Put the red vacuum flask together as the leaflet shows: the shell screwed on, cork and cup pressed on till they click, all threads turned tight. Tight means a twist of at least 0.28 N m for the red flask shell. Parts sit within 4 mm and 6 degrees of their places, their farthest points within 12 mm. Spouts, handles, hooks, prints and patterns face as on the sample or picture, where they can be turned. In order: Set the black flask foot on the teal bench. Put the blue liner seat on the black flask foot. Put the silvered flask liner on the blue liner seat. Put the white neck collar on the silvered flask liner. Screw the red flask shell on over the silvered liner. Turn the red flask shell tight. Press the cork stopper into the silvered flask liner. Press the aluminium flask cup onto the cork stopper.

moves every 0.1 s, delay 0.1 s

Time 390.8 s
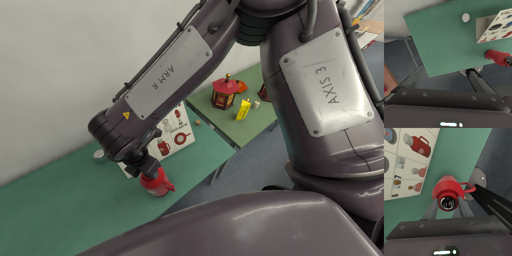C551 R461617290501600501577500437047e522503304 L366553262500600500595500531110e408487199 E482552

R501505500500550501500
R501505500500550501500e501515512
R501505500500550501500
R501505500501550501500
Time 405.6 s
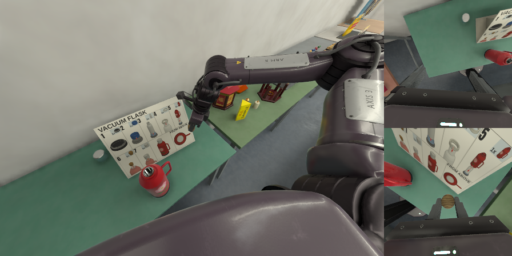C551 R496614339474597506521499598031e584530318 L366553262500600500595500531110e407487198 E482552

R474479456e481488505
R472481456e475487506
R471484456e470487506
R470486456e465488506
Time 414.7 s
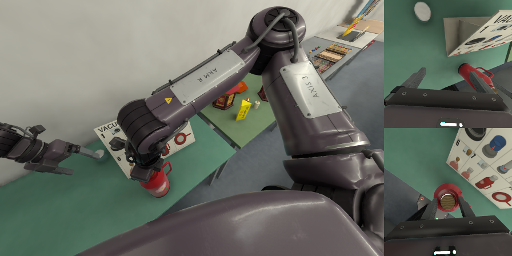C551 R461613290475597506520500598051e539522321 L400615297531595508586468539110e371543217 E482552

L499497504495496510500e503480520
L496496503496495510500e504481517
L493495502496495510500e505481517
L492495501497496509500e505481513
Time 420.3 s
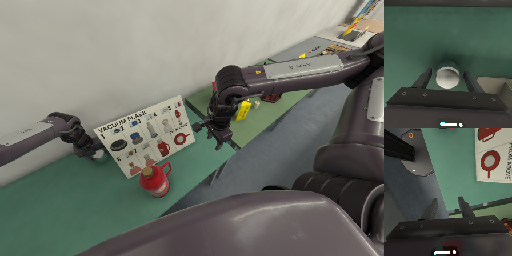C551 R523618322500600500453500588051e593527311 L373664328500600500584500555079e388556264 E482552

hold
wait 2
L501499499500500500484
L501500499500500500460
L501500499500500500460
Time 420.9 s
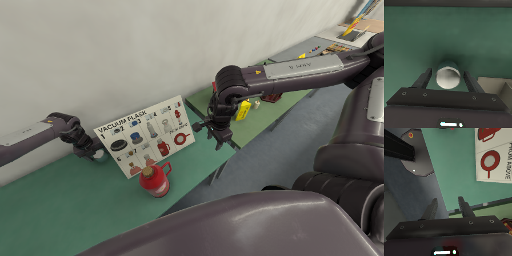C551 R523618322500600500453500588051e593527311 L373664328500600500584500555079e388557264 E482552

L501499498500500500460
hold
L501499499500500500460
L501499499500500500460
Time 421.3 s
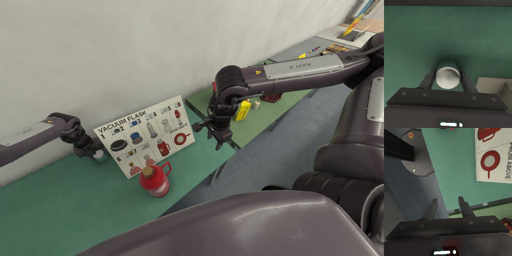C551 R523618322500600500453500588051e593527311 L373665328500600500584500555055e388557264 E482552

L501499499500500500490
L500499498500500500490
L500499498500500500490
hold
L501499499
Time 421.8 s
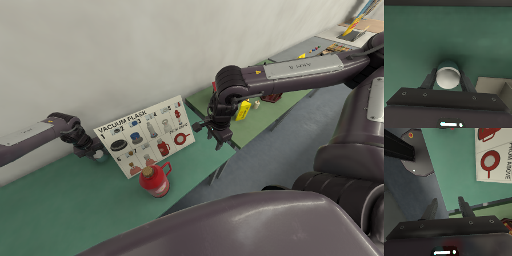C551 R523618322500600500453500588051e593527311 L373665328500600499584500555054e388557264 E482552

hold
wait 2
L500493497501501500500
L498485496501502500500
L495473492500504500500
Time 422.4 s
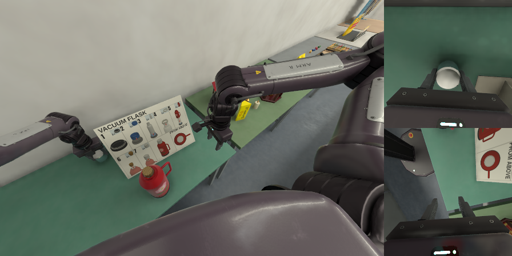C551 R523618322500600500453500588051e593527311 L373662327500600500584500553054e387555262 E482552

L493463487500506500500e489476486
L492457482500509500500e485475479
L493453477499513500500e485479474
Re497496501 L499452475499514500500e487479473
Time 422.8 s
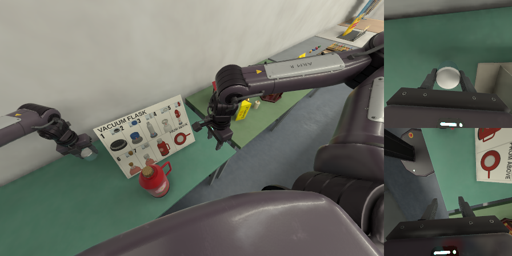C551 R524617322500600500453500588051e594527311 L369640319500600500592500538054e380544252 E482552

L507454475499514500500e490477473
L517456477500514500500e493478475
L526459478499513500500e495482477
L534463481499512500500e498486485
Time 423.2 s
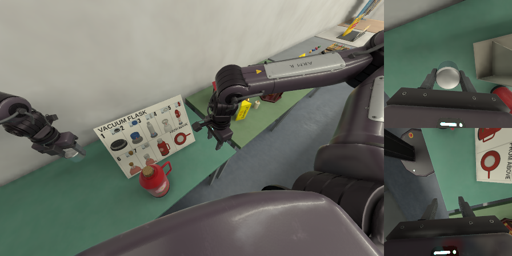C551 R524617322500600500453500588051e593526311 L376624310500600500598500521054e376534239 E482552

L539467483499511499500e500485489
L542470485499510499500e503481493
L545473486500509500500e505480497
L547475487500509500500e507479501
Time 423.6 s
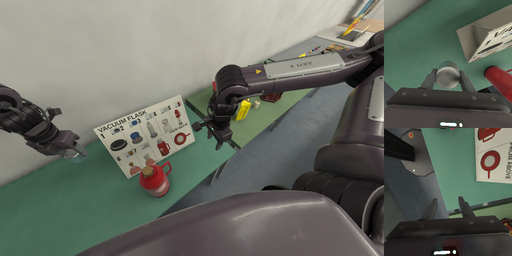C551 R523617322500600500453500588051e593526311 L393611304500600500600500506054e376527233 E482552

L548478487499509500500e509478505
L549480488499508500500e511476508
L550482488499509499500e513476509
L551485488500510499500e513480512
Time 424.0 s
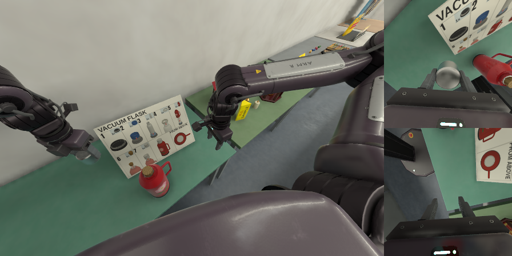C551 R523617322500600500453500588051e593526311 L414602299499600500600501492054e380517235 E482552

L551487488500510500500e513484515
L552489489500510499500e517481517
L552492488500511499500e522477518
L552496488500512499500e523481522
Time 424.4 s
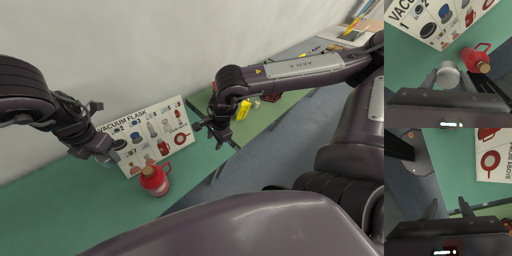C551 R523617322500600500453500588051e593526311 L436598294499600500597501476054e388508241 E482552

L552501488500513499500e523488526
L547507489500513499500e520497529
L540512490500511499500e518503530
L527513493500507499500e514505524
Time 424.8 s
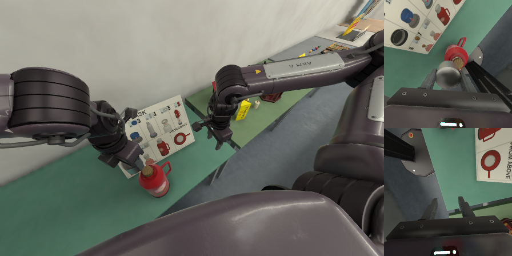C551 R523618322500600500453500588051e593526311 L456600289499600500591501459054e396505253 E482552

L514510496500504499500
L505505497500502499500
L501501498500501500500
hold
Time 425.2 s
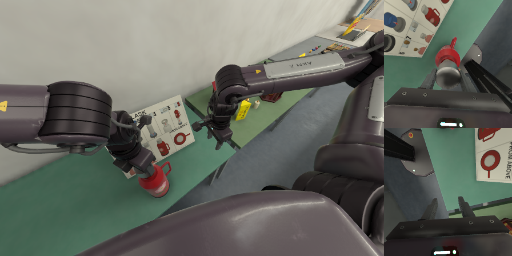C551 R523617322500600500453500588051e593526311 L460603288500600500589500455054e399506257 E482552

hold
hold
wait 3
L499500498
hold
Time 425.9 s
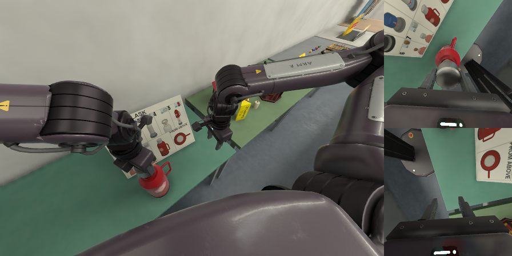C551 R523617322500600500453500588051e593526311 L460603289499600500589500455054e399506257 E482552

L499500499
L499500499
hold
hold
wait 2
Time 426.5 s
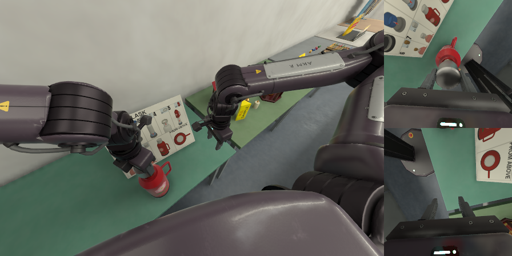C551 R523617322500600500453500588051e593526311 L460603289499600500589500455054e398506257 E482552

hold
L500503499
L501508500
L500514500
L500517500
L500515499
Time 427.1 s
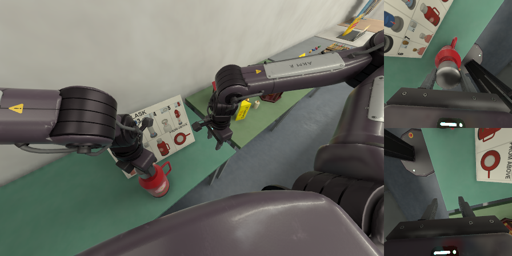C551 R523617322500600500453500588051e593526311 L460608289499600500589500455054e399509260 E482552

L500513499
L500510498
L500507499500500500500
L500504499
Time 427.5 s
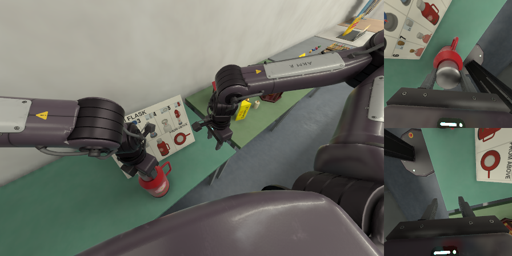C551 R523617322500600500453500588051e593526311 L460614289499600500589500455054e399511263 E482552

hold
hold
L499506498
L499511498
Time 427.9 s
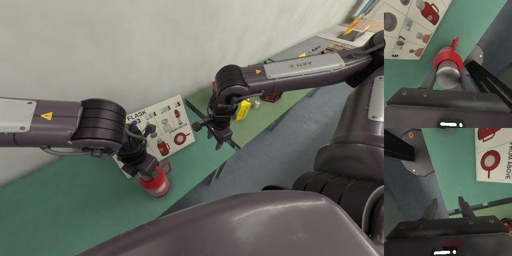C551 R523617322500600500453500588051e593526312 L460614289499600500589501455054e399512263 E482552

L500515498
L500519498e502507508
L499520498
hold
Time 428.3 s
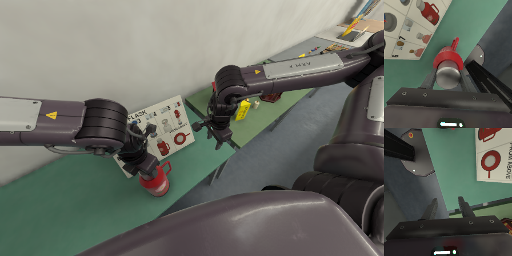C551 R523618323500600500453500588051e592526313 L460615291499600500589501455054e400512265 E482552

R499500501 L499501501500500500500
hold
hold
L500501497
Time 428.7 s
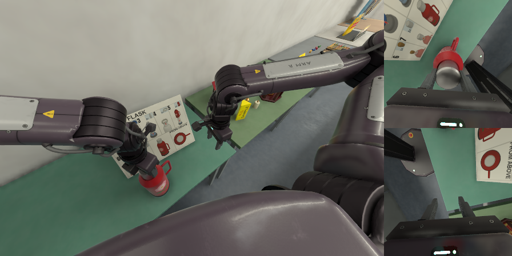C551 R523618322500600500453500588051e593526311 L460614290499600500589501455054e400511263 E482552

hold
L500500498
L500498498
L500495498499500499500
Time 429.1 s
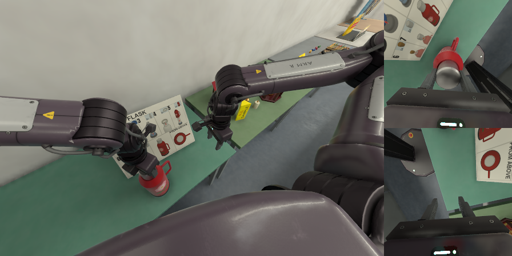C551 R523617322500600500453500588051e593526311 L460614290499600500589501455054e400511263 E482552

hold
hold
hold
hold
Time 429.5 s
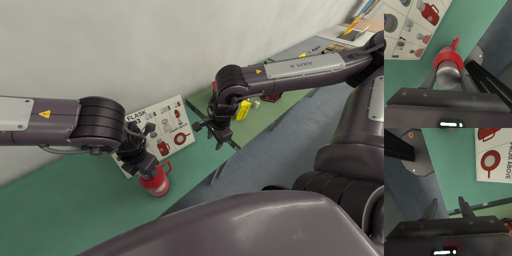C551 R523617322500600500453500588051e593526311 L460613290500600499589500455054e399511263 E482552

hold
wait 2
L500499498500502500500
L500499498500505500500
L500500498500509500500
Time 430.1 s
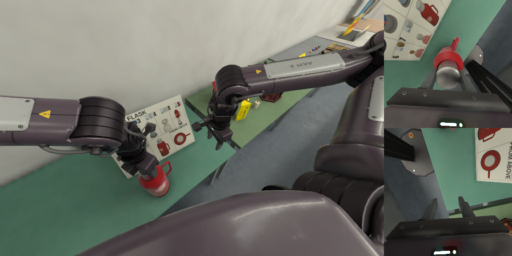C551 R523617322500600500453500588051e593526311 L460613290500600499588500452054e399511263 E482552

L500500498500513500500
L500500498500515500500
L500499498500514500500e503495500
L500498498500510500500
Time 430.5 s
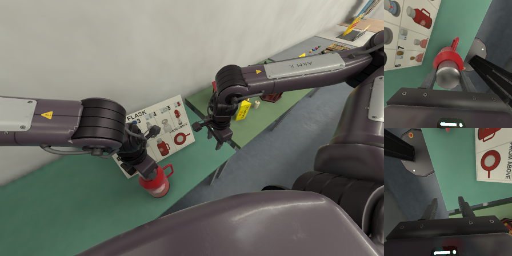C551 R523618322500600500453500588051e593526311 L460614289500600499576500435054e400510263 E482552

L500498499500507500500
L499501499
L499502499501501500520
hold
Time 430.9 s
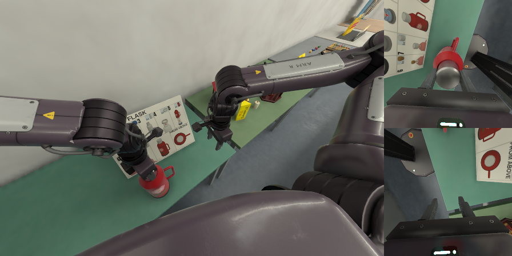C551 R523618322500600500453500588051e593526311 L460614289500600499571500430054e400510263 E482552

L500502499
hold
L499502499
hold
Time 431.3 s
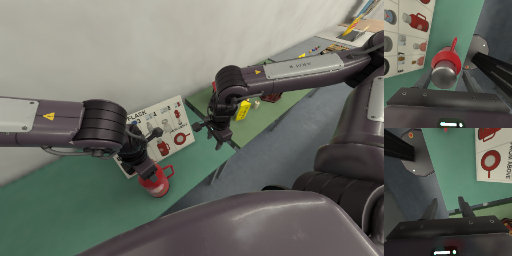C551 R523618322500600500453500588051e592526312 L460615290499600500571501430074e400510263 E482552

hold
hold
hold
hold
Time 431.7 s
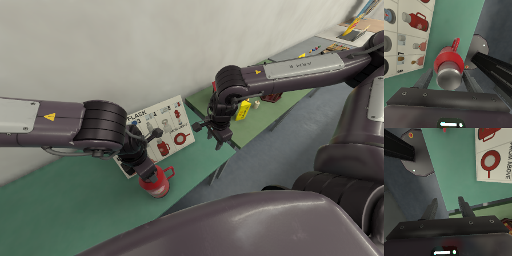C551 R523618322500600500453500588051e593526311 L460615289499600500571500430074e400510263 E482552

L500494499
L500487499
L499476499
L498467499
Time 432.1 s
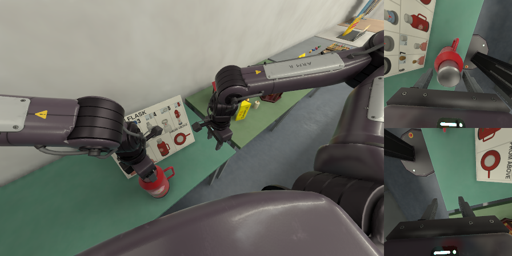C551 R523618322500600500453500588051e593526311 L460609289499600500571500430074e400508260 E482552

L493466499e495486479
L484471499
L471479501
L461488502
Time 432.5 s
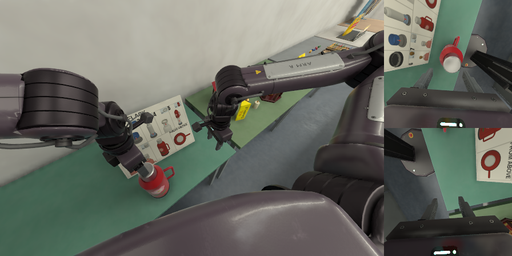C551 R523618322499600500453500588051e592526311 L453596290500600500571500430074e394504249 E482552

L458492502
L461494501e486504477
L472496500
L484497500
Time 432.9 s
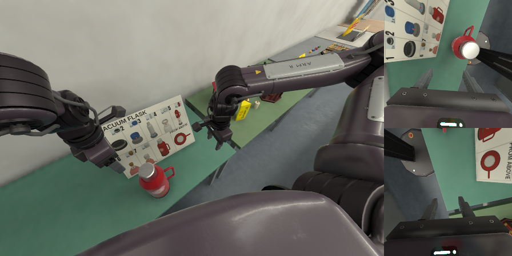C551 R523618322500600500453500588051e593526311 L438594291500600500571500430074e388507238 E482552

L494498500
hold
hold
hold
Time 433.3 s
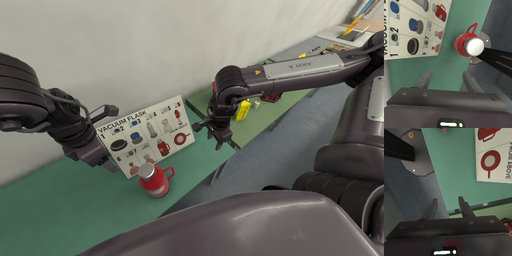C551 R523618322500600500453500588051e593526311 L436594291500600500571500430074e387507237 E482552

hold
hold
hold
hold
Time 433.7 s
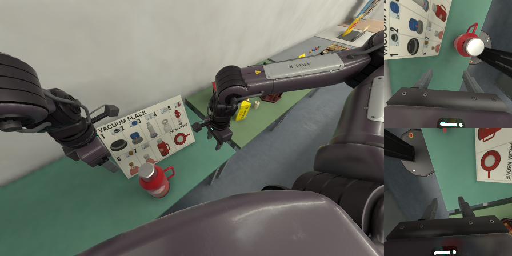C551 R523618322500600500453500588051e593526312 L436594291499600500571500430074e387507237 E482552

hold
hold
hold
hold
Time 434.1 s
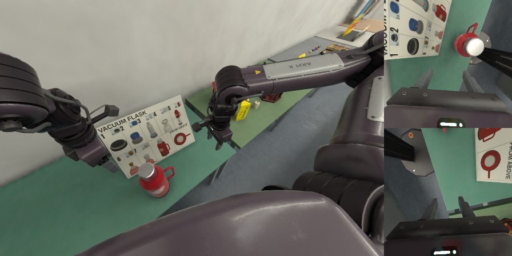C551 R523618322500600500453500588051e593526311 L436594291499600500571500430074e387507237 E482552

done
